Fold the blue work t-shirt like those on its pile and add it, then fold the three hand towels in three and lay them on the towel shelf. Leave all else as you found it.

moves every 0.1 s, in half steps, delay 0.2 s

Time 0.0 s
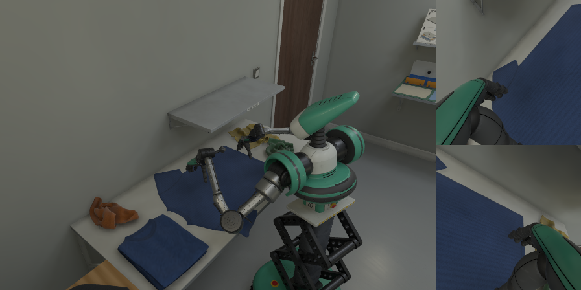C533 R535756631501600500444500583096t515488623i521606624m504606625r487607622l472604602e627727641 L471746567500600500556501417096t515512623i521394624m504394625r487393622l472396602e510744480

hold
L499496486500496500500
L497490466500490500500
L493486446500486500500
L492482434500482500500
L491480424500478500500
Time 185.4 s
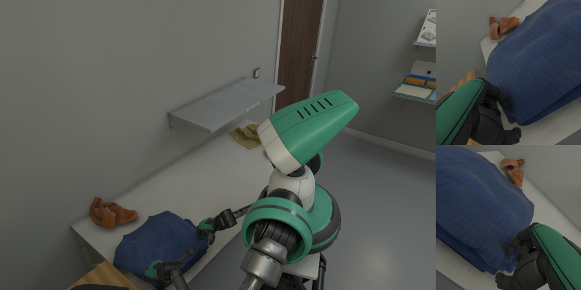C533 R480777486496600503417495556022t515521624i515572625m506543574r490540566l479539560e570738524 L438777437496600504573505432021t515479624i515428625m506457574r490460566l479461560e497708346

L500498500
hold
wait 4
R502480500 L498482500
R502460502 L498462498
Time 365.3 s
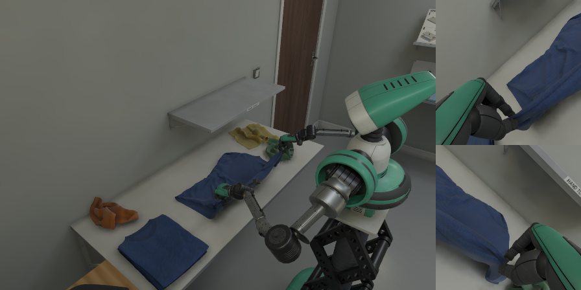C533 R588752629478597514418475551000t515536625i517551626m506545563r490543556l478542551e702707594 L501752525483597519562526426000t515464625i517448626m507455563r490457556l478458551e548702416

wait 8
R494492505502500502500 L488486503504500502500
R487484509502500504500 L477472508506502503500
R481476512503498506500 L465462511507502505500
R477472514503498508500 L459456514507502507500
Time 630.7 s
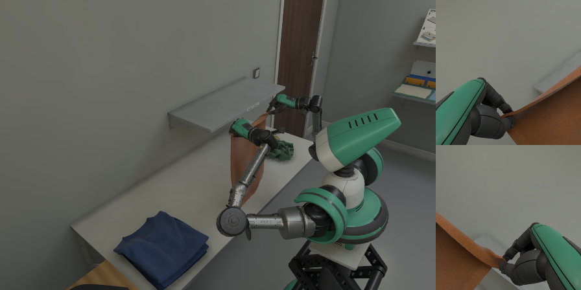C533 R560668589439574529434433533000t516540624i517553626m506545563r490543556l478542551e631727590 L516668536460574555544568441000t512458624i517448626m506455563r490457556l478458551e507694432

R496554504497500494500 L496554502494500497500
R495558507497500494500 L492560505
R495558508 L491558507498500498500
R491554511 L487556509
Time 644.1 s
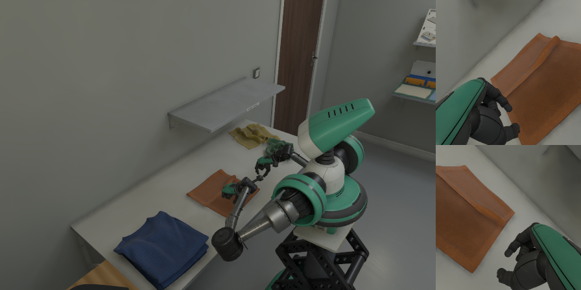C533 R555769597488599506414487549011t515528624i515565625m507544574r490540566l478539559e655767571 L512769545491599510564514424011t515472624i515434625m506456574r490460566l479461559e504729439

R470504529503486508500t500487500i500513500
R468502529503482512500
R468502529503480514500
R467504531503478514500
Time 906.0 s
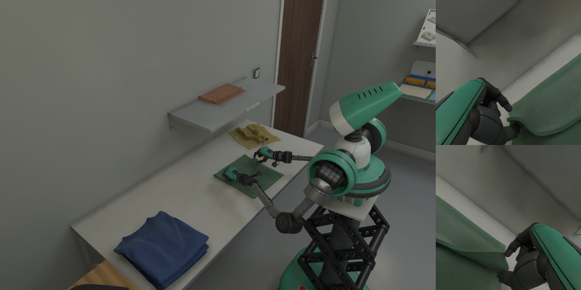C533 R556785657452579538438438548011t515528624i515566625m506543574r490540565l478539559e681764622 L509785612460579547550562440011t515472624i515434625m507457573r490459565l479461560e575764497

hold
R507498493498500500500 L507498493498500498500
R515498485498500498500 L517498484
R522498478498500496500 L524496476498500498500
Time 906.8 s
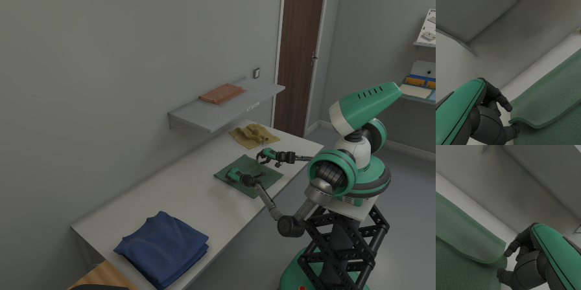C533 R562784651454581536436442550011t515528624i515566625m506543574r490540566l478539559e686764622 L515784606462581545552558438011t515472624i515434625m507457574r490460566l479461560e577763490

R526486476489500487500 L528488473487500489500
R522486480491500489500e507490515 L522486478489500489500
R517490486493500491500 L519488482491500493500
R509492493 L511492491494500497500
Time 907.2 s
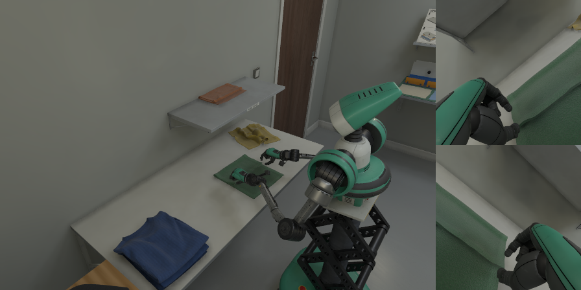C533 R567782646460586531432450553011t515528624i515566625m506543574r490540566l478539559e688763623 L520782601467586539556551434011t515472624i515434625m507457574r490460566l479461560e576762486

hold
R500500500
hold
hold
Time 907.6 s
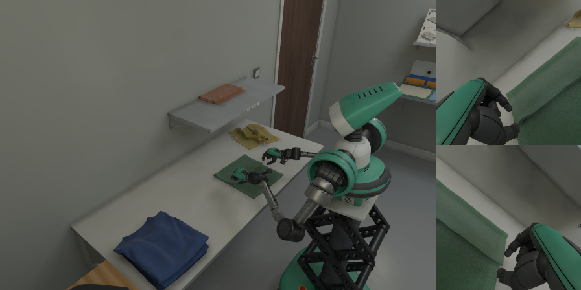C533 R569781644463588529430453554011t515528624i515566625m506543574r490540566l478539559e689762625 L522781599469588536557547432011t515472624i515434625m507457574r490460566l479461560e574761484

hold
R509494491496500496500t500494500i500505500 L509496491496500496500t500506500i500494500
R518492480491502491500t500489500i500511500 L519492482491500491500t500511500i500490500e487486485
R526490472489502485500 L528490473487498487500
R529492467486502481500 L531490469485498485500
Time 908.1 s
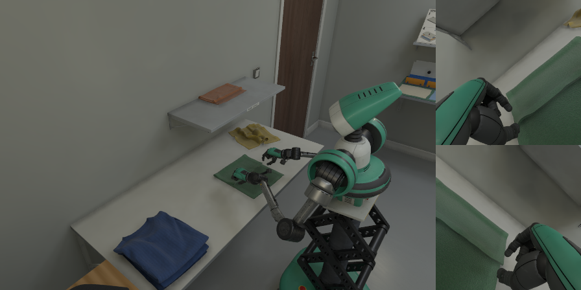C533 R569781644464589528430454554013t515527625i515566625m506543574r490540566l478539559e689762625 L523781599470589535557546432013t515473624i515433625m507457574r490460566l479461560e574760483

R533492465484502479500 L535494465480498484500
R535494463484502479500 L537496463478500482500i500499500
R535498463482502478500 L539500462478500482500
R533504463482502478500 L539504462478498482500
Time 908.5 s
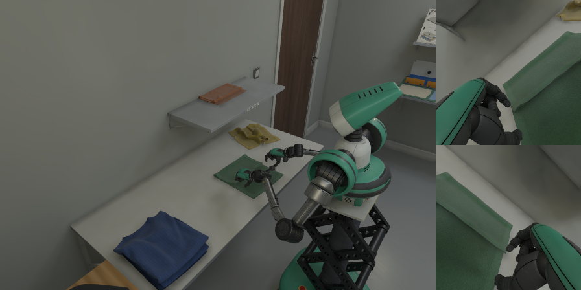C533 R577779636477596518425471560027t515518624i515576625m506543574r490540566l478539559e689762625 L530779591480595522563530428027t515482624i515424625m507457574r490460566l479461560e571757479

R529510467482502480500e490502501 L535510465478498482500
R525516470484502479500 L531514469480498482500
R522518476486502483500 L526516474483498485500
R516516480489502487500 L520514480487498489500
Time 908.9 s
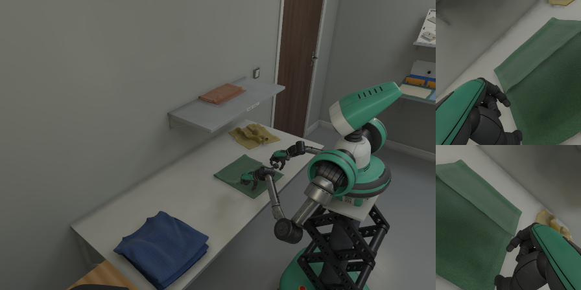C533 R583781629490599508423487563028t515517624i515576625m506543574r490540566l478539559e688762624 L538781583491599510566513426028t515483624i515424625m507457574r490460566l479461560e570756478

R509510489493500493500 L511510489493500493500
R504502496498500496500 L504504496
hold
hold
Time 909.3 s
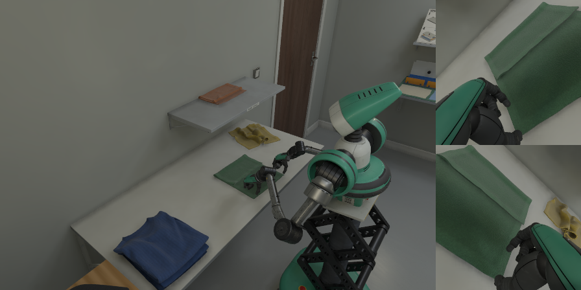C533 R587784625500600500423500564028t515517624i515576625m506543574r490540566l478539559e687763623 L542784579500600500567501426028t515483624i515424625m507457574r490460566l479461560e570756478

R500504502 L500504500
R500510502 L502510500
R500516502 L502516502
R502520502 L502518502
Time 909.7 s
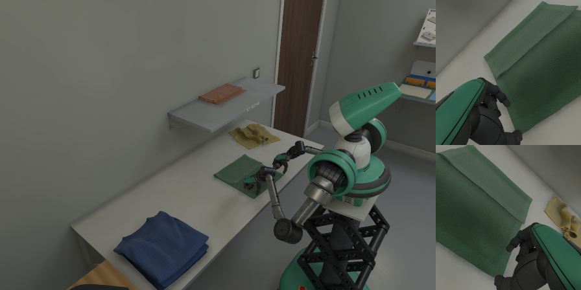C533 R587784625500600500423500564028t515517624i515576625m506543574r490540566l478539559e687763623 L542784579500600500567500426028t515483624i515424625m507457574r490460566l479461560e570755478

R502522502 L500520502
R502520502 L500520500
R502516502 L500518500
R502514500 L502514500
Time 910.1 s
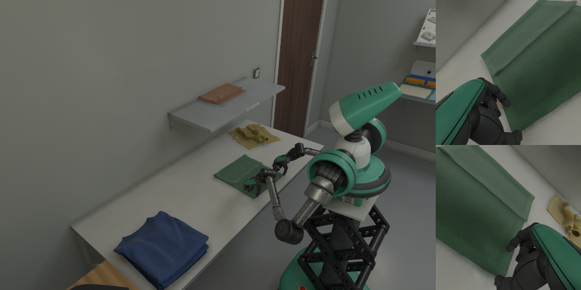C533 R587788625500600500423500564028t515517624i515576625m506543574r490540566l478539559e688763622 L543788579500600500567500426028t515483624i515424625m507457574r490460566l479461560e571756477

hold
hold
hold
R500506502t500504500i500498500 L498506502t500497500i500502500
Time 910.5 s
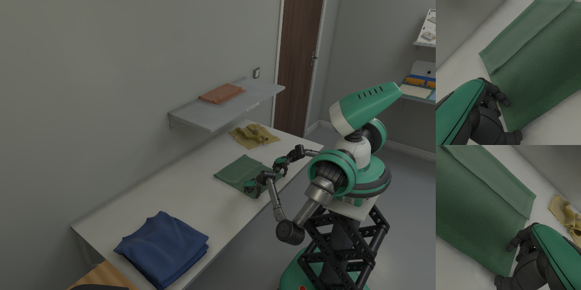C533 R588790625499600500423499564028t515517624i515577625m506543574r490540566l478539559e689763622 L543790579500600501567501426028t515483624i515424625m507457574r490460566l479461560e572757477

R498506502t500506500i500496500 Lt500495500i500504500
R498506504i500496500 L498504502t500495500i500504500
R498506502t500505500i500496500 L498504502t500495500i500504500
R498508502t500504500i500496500 L498506502t500496500i500504500
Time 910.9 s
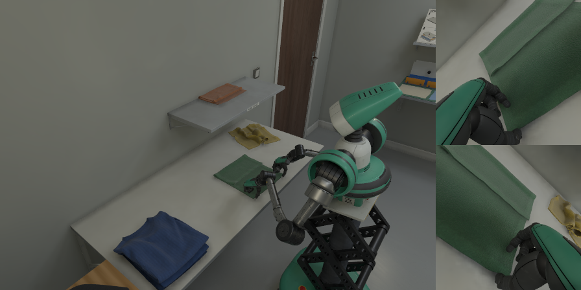C533 R587790625499600501423499564022t515522624i515575625m506543574r490540566l478539559e689763622 L542790580499600501567501426022t515479624i515426625m507457574r490460566l479461560e572757477

Rt500504500i500496500 L498506502t500496500i500504500
R500506502t500504500 Lt500496500i500504500
R498508502t500504500i500496501 L498506502t500496500i500504500
R498508502t500505500i500496500 Lt500496500i500504500
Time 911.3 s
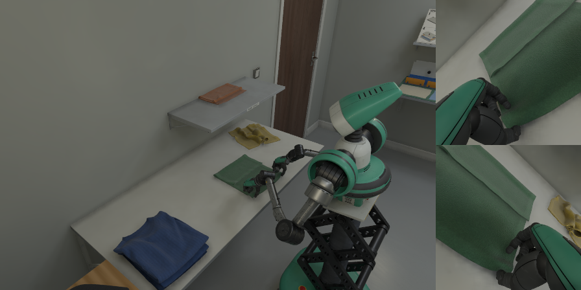C533 R587790626499600501423499564017t515526625i515572625m506543574r490540566l478539559e689763622 L542790580499600501567501426017t515475624i515429625m507457574r490460566l479461560e572757478

R500508502t500504500i500496500 L498506500t500496500i500504500
R500508502t500504500i500495500 L498506500t500496500i501504500
R498508502t500504500 L498506502t500496500i501505500
Rt500505500i500495500 Lt500496500
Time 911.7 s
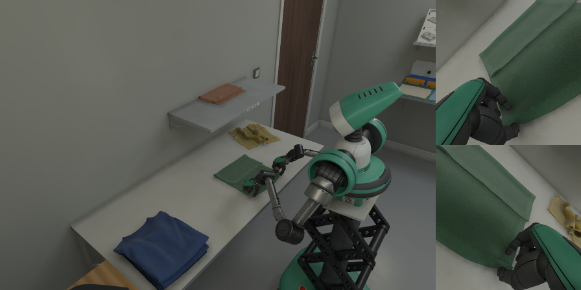C533 R586790626499600501423499564010t515531625i515569625m506543574r490540566l478539559e688763622 L542790581499600501567501426011t515470624i515431625m507457574r490460566l479461560e571757478

R500510502t500505500i501494500 L498506500t500496500i500504500
R500510502t500505500 L498506500t499496500i500505500
Rt500505500i501494500 L498508502t499495500
R500510500t500505500i500500499 Lt500495500i501505500
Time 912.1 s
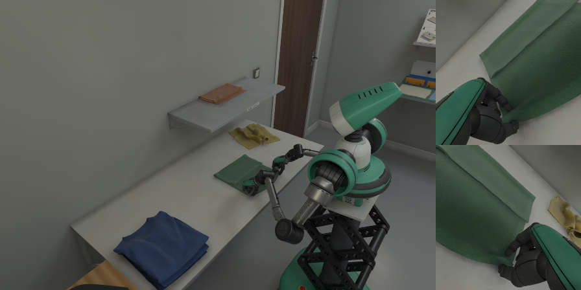C533 R586790627499600501423499564003t516536625i515565626m506543574r490540566l478539559e688763622 L541790581500600501567501426005t515466625i515435625m507457574r490460566l479461560e571757479

R500510500t499507499 L498508500t500495500i501506500
R500510500t499508499 Lt500495500i501506500
Ri499501500 Lt500494500i501507500
Rt500506498i500498500 Lt500493499i500502499
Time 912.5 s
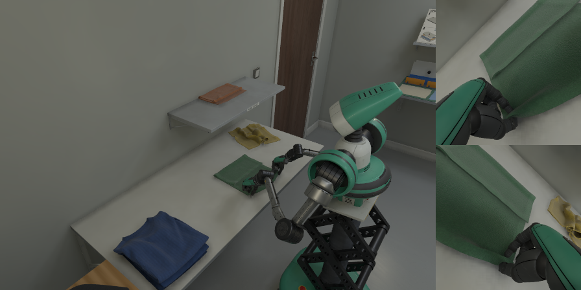C533 R585790627499600501423499564000t516539625i515565625m506543574r490540566l478539559e687763622 L540790582499600501567501426000t515461625i516438626m507457574r490460566l479461560e571757480

Rt501514494i502489497m500500498r500500498l501500499
Rt502522490i503481494m500500497r500500497l501501497 Lt500494497i501510497
Rt502523489i504479492m500500497 Lt501486494i503519494m500500498r500499498l500500498
Rt501520491i503481494m500500497r500500497l501500497 Lt502478490i505527490m500500497r500500497
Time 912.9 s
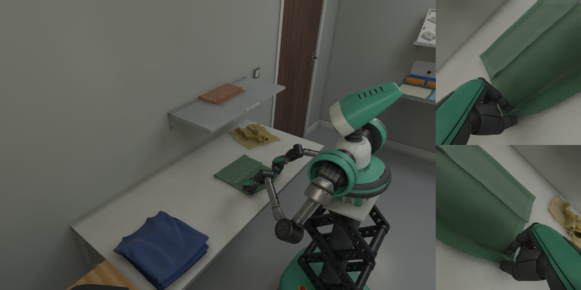C533 R585790627499600501423499564000t516545624i516563624m506543573r490540565l479539559e687763622 L541790582499600501567501426000t515458625i515438626m507457574r490460566l479461560e571757480

Rm500500497r500500497l500500498 L502508498t502476489i505527489m500500497r500500497l501500497
Rm500500497l500500498 Lm500500497r500500497
Ri503482493m500500497r500500497l500500498 Lm500500497r500500497l501499498
R502506500i503481493m500500497l500501498 Lm500500497r500500497l501500498
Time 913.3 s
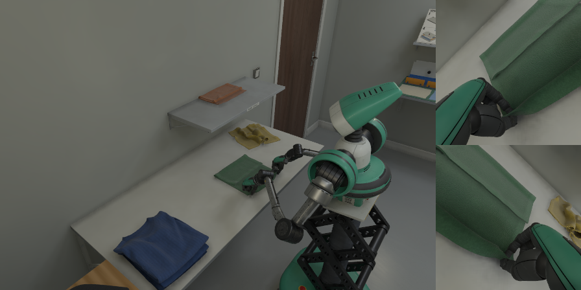C533 R585790627499600501423499564000t516545624i516562624m507544569r490540561l479540555e687763622 L541790582499600501567501426000t516458625i516442626m507457571r490460563l479461557e571757480

R498500502m500500497r500501497l500501498 L498500500m500500497r500500497l500500498
R497492506m500500497l500501498 L494492505m500500497l500500498
R491482511r500501498 L489482509m500500497r500499497l500500498
R489474513m500501498r500501499l500501499 L487474511m500500497l500499498
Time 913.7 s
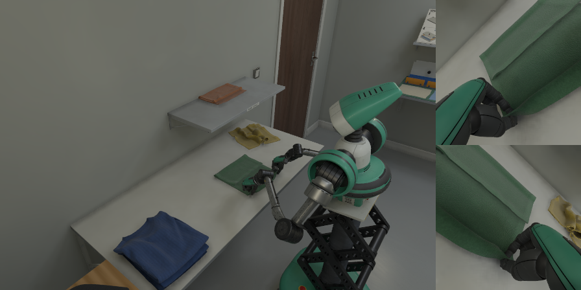C533 R585790627500600500423500564000t516545624i515562624m507544565r490541558l478541553e687763623 L540790582500600501567501426000t516459625i516442626m507456567r490460559l479460554e571757480

R485470513l500501499 L487470513l500499498
R485468515m500501499r499501499 L483466516m500499498r499499499
R481464518r499501499 L481464518498500500500l500499499
R480464520498500498500 L478464520r499499499l500499499
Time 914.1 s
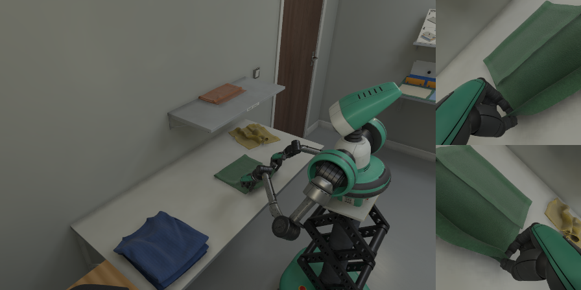C533 R582785630500600500423500564000t516545624i515562624m507545563r490542557l478542551e683763624 L538785584500600500567500426000t516459625i516442626m507456564r490459557l479459552e569757483

R478464522r500501499 L478464522498500498500r500498499
R478464522498500498500 L476464522
R476464522498500498500 L474464522498500498500
R474466524498500498500e461480517 L474466524498500498500
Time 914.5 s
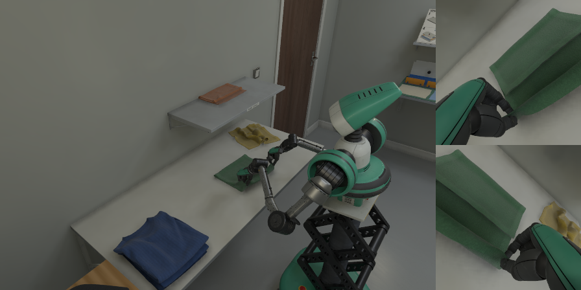C533 R578777635501600499423501564000t516545624i515562624m507545563r490543556l478542551e677761626 L533777588501600499567499426000t516459625i516442626m507455563r490457556l478458551e565755490

R472470527498500498500 L474470526498500498500
R472472525498500498500 L474474526498500498500
R474476524498500498500 L474476524498500498500
R474478524498500498500 L476478522498500498500
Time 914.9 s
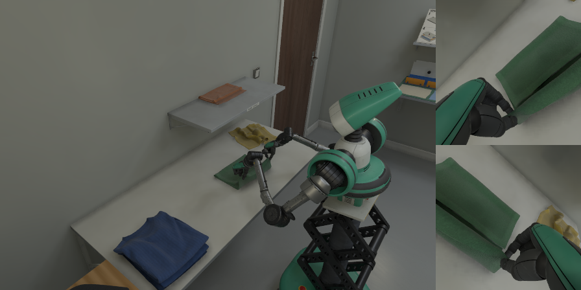C533 R573771640503600498423504564000t516545624i515562624m507545563r490543556l478542551e669757629 L528770594502600497567496426000t516459625i516442626m507455563r490457556l478458551e561753498

R476482522498500498500 L478482522
R478486520 L480486522498500498500
R481490518500500498500 L481488518
R485490513 L485490513
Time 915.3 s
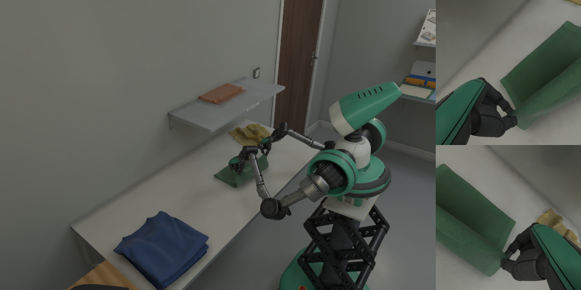C533 R568766644504600496423506564000t516545624i516562624m507545563r490543556l478542551e662754631 L523766598504600496567494426000t516459625i516442626m507455563r490457556l478458551e558750505

R491494507 L491494507
R498498502500500500500
hold
R502500500
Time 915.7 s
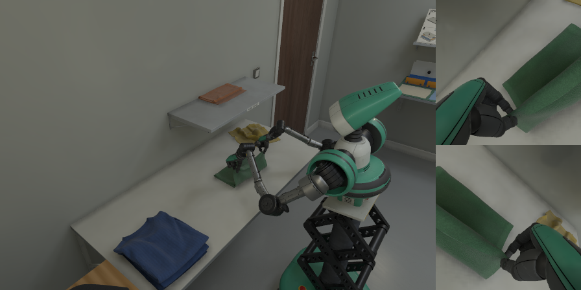C533 R565765647505600496423507564000t516545624i516562624m507545563r490543556l478542551e659752632 L520765601504600495567493426000t516459625i516443626m507455563r490457556l478458551e557748510

hold
hold
hold
hold
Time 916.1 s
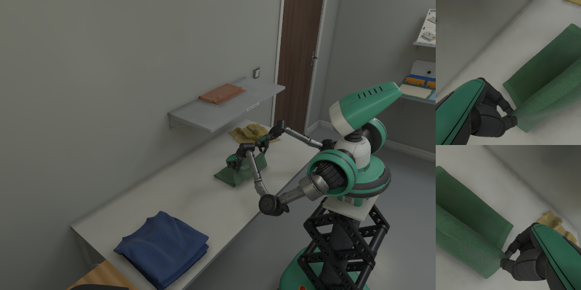C533 R565765647505600496423507564000t516545624i516562624m507545563r490543556l478542551e659752632 L520765601504600495567494426000t516459625i516443626m507455563r490457556l478458551e557748510

R494502505498500498500 L495504507498500498500
R487506511 L489508511
R481510518498500498500 L483510518498500498500
R480514520 L482512520
R478516520498500498500 L478514522498500498500
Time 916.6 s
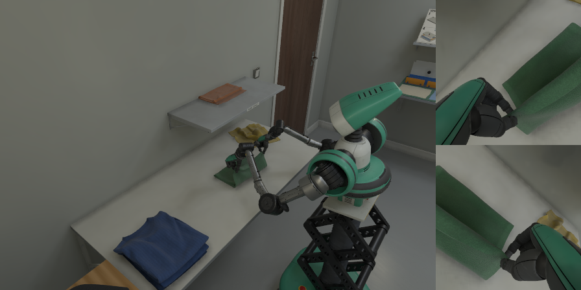C533 R564766648506600495423508564000t516545624i516562624m507545563r490543556l478542551e657751632 L519766602505600494567492426000t516459625i516443626m507455563r490457556l478458551e556747511

R476518522498500496500 L478518522498500498500
R472520525 L476520524498500498500
R472524525498500498500 L474524524498500496500
R474524526498500496500 L474524524496500496500
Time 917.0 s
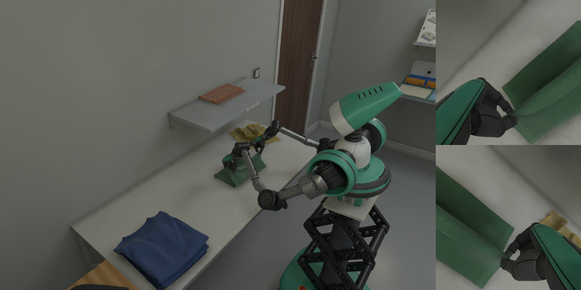C533 R559769652508599493424511564000t516545624i516562624m507545563r490543556l478542551e653749632 L515769606507599492566490426000t516459625i516443626m507455563r490457556l478458551e556745516

R474526526498500496500 L476526524
R474528524498500496500 L478528522498500498500
R476530522498500496500 L478528522498498496500
R478528520498500498500 L480528520496498496500
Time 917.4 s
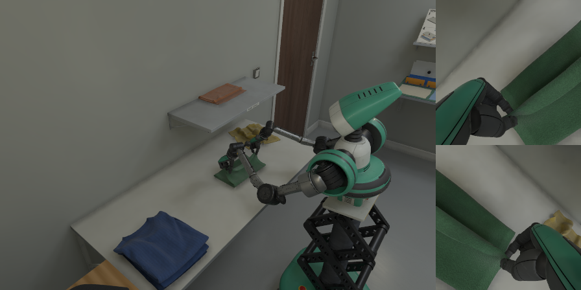C533 R553774658511599491424514563000t516545624i516561624m507545563r490543556l478542551e648746631 L510774611509599490566486426000t516459625i516443626m507455563r490457556l478458551e556743523

R480528520498500498500 L482528520496500498500
R482526520498500498500 L481526518
R483522518498500498500 L483522516498500498500
R487518511 L487516513
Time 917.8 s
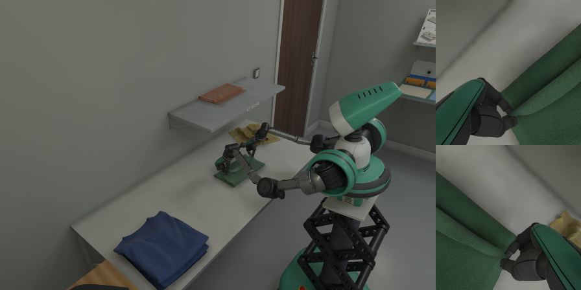C533 R549780662514598489424517563000t516545624i516561624m507545563r490543556l478542551e642742630 L505780616512598487566482427000t516459625i516443626m507455563r490457556l478458551e556739530

R489514509 L489514509
R495508507500500500500 L494508505
L498502500
hold
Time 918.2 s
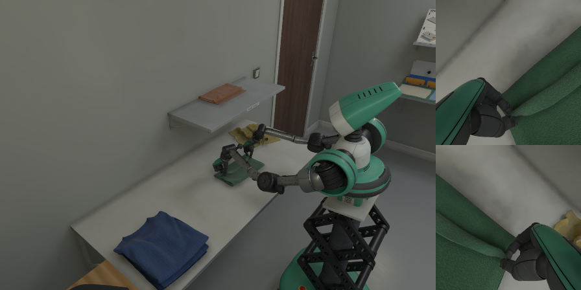C533 R546785665515598488424519563000t516545624i516561624m507545563r490543556l478542551e638739629 L502784618513598486566481427000t516459625i516443626m507455563r490457556l478458551e557735536

hold
hold
R498500500i503482494 L498498502t502475489i505524489
R496498502t500510495i502489496m500500502r500499502l500499501 L496498502502500502500t501485494i503515494m500500502r500501502l500501501
R494496505502500502500t499491500i500501500m500500505r500498506l501498505 L496498504t500504498i501498498m500500504r500501504l501501503
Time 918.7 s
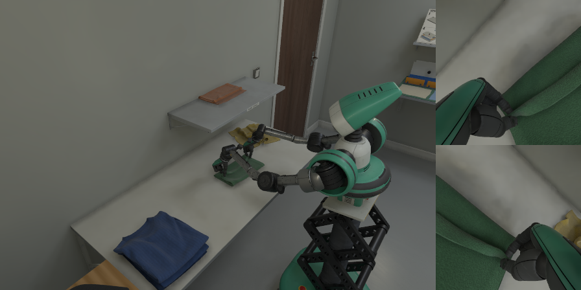C533 R545785666515598488424519563000t516545624i516561624m507545563r490543556l478542551e638739629 L502785619513598486566481427000t516459625i516443626m507455563r490457556l478458551e557735536

R494496505502500504500t499478501i500510501m500498508r500498509l501497506 L496498504502500502500t499518499i499486499m499501509r500503507l501503506
R495498507504500504500t498477500i499512501m499499509l501498507 L497496506504500504500t499520500i499484500r500502508l501502507
R495498507504500504500t499483500r500500504 L495496507504500504500t499518500i498486501
R495496507502500504500t500493500m500500502r500500502 L494496505504500504500t500507500i500495500m500500502r500500502
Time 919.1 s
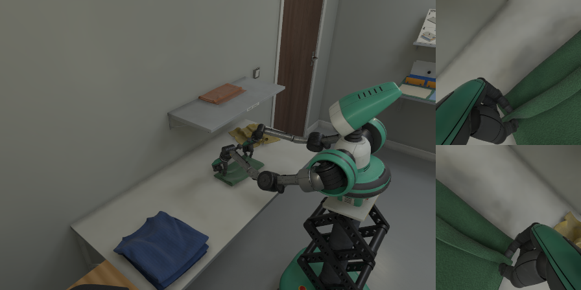C533 R544784667513599490424516563014t515528625i515569625m507543571r490540564l479539557e637738629 L501784620511599488566484427014t515473624i516432625m506456571r490460563l479461557e557735536

R493496507503500506500t500499500m500500502 L495496507504500504500t500501500m500500502r500500501l500500501
R493496507m500500501 L494498505i500501500
R494498505504500504500i500499500 L494498505502500504500
R496498504 L494496505t500499500
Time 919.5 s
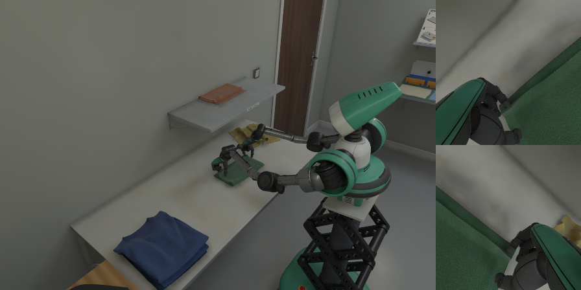C533 R542784668510599491424513563022t515521624i515573625m506543574r490540566l479539559e637738629 L500784621509599491566487426023t515480624i516427625m506457573r490460565l479461559e557735536

R498498504502500502500 L498498504502500502500
R498498502
hold
L500498500
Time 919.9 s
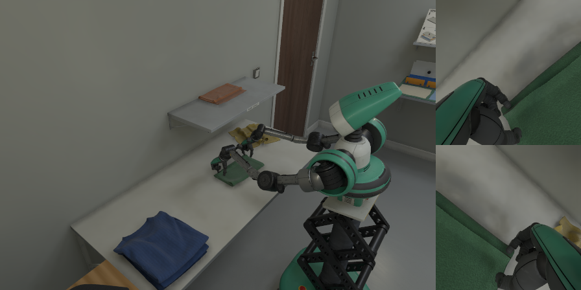C533 R542784669508599493423511563022t515521624i515572625m506543574r490540566l479539559e637738629 L499784622507599492567489426022t515479624i515427625m506457574r490460566l479461559e557735537

hold
R500498500t500496500i500503500 Lt500503500i500497500
R496498502t500493500i500507500 L496500504t500507500i500494500
R490498503 L493500509
R484500505500498500500 L489498513t500504500
R482500506500496500500 L489500513
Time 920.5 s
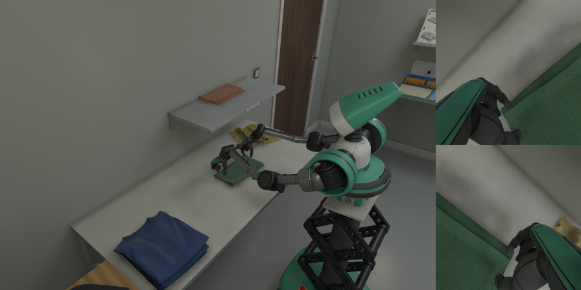C533 R541784669509599493424511563028t515517624i515577625m506543574r490540566l479539559e636737629 L498784623507599492567489426029t515483624i515423625m506456574r490460566l479461559e557734537

R484500505500496500500 L489500513
R488500505500496502500 L491500513
R490502503 L495502508
R494506501 L499506506
